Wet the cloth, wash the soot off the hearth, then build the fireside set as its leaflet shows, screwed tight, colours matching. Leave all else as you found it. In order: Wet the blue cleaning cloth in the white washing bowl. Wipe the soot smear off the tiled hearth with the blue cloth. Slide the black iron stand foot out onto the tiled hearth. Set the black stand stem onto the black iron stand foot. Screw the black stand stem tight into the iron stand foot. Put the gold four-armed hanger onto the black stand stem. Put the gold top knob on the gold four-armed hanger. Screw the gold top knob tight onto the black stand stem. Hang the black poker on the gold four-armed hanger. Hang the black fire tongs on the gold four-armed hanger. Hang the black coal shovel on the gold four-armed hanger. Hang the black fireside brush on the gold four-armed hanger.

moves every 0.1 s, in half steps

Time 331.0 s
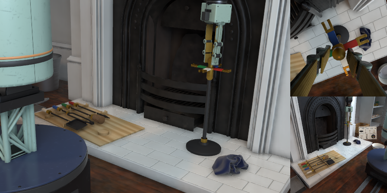C517 R574572640499600500538500408049e524387606

R500500500500502500460
R500500500500500500460
R500500500500500500462
hold
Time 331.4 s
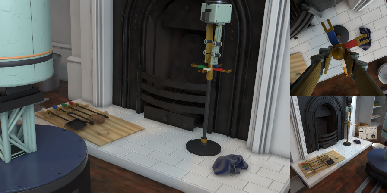C517 R574572640499600500538500407034e524387606

hold
R500500500500512500500
R500500500500544500500
R500500500500572500500
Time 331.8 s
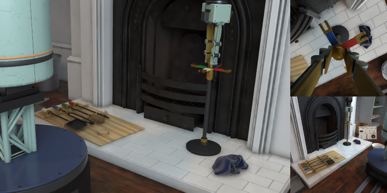C517 R574572640499600500523500403034e524387606

R500500500499582499500
R500500500499582499500
R500500500500580500500
R500500500500580500500
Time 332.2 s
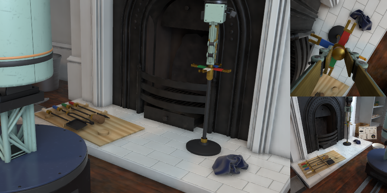C517 R574572640500600500462500408034e524386606

R500500500500580500500
R500500500500582500500
R500500500500582500500
R500500500500580500500
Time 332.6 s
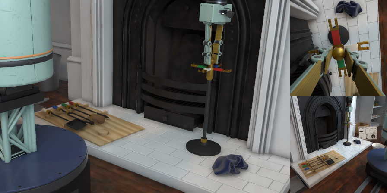C517 R574572640500600500415500447034e524386606

R500500500500580500500
R500500500500582500500
R500500500500580500500
R500500500500578500500
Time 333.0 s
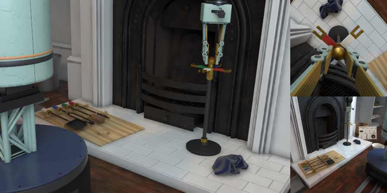C517 R574572640500600500400500507034e524386606

R500500500500578500500
R500500500500578500500
R500500500500578500500
R500500500500578500500
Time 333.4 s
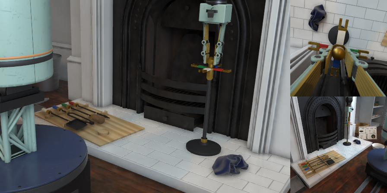C517 R574572640500600500421500562034e524386606

R500500500500578500500
R500500500500578500500
R500500500500578500500
R500500500500578500500
